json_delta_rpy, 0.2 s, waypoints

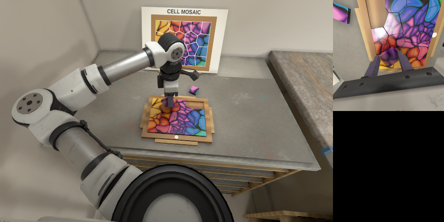R 651 32 87, 0 0 -100, -99 -16 0, 49. Base. Head 5 53. Camera 244 7 547, 60 5 -80, 9 -100 0

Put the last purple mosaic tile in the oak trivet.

{"arm": {"position": {"x": 17.2, "y": -57.4, "z": -9.8}, "rotation": {"roll": 0.0, "pitch": 0.0, "yaw": -20.0}, "grip": 0.41}, "base": {"forward": -0.1, "left": -0.1, "turn_left": 0.0}, "head": {"pan": -0.2, "tilt": -0.1}}
